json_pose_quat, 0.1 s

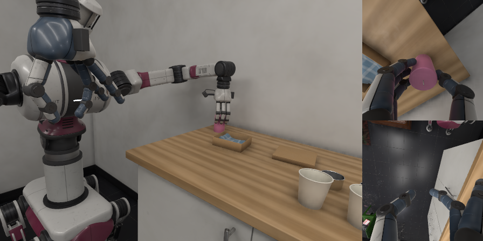R 661 -200 224, 0 0 -100, -22 98 0, 29, tips 0 -24 145, 23 103 129, 0 23 146, -23 103 129. L 509 546 63, 0 0 -100, -70 71 0, 49, tips 0 35 145, 23 -21 147, 0 -32 147, -23 -23 147. Camera 1054 -347 315, -64 72 -25, 74 67 5
{"right": {"position": [0.661, -0.200, 0.224], "rotation": [0.001, 0.110, -0.994, -0.001], "gripper": 0.029, "thumb": [0.000, -0.024, 0.145], "index": [0.023, 0.103, 0.129], "middle": [0.000, 0.023, 0.146], "ring": [-0.023, 0.103, 0.129]}, "left": {"position": [0.509, 0.546, 0.063], "rotation": [0.000, 0.381, -0.925, 0.000], "gripper": 0.049, "thumb": [0.000, 0.035, 0.145], "index": [0.023, -0.021, 0.147], "middle": [0.000, -0.032, 0.147], "ring": [-0.023, -0.023, 0.147]}}

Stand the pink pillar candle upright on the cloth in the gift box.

{"right": {"gripper": 0.030, "thumb": [0.000, -0.025, 0.145], "index": [0.023, 0.102, 0.130], "middle": [0.000, 0.023, 0.147], "ring": [-0.023, 0.102, 0.129]}, "left": {"position": [0.509, 0.546, 0.064], "gripper": 0.032, "thumb": [0.000, 0.020, 0.142], "index": [0.023, -0.013, 0.145], "middle": [0.000, -0.025, 0.146], "ring": [-0.023, -0.015, 0.145]}}
